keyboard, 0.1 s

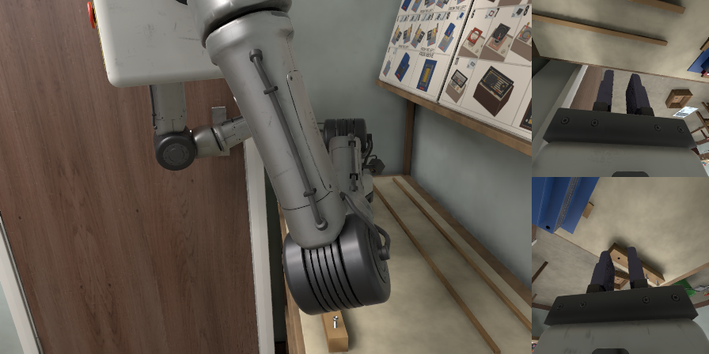R 132 368 711, 0 100 0, 77 0 -63, 22. L 63 373 1073, 0 100 0, 2 0 -100, 22. Base. Camera 489, -2 34 94, 100 5 0

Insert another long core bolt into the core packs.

R> a6 f1 s15 q7
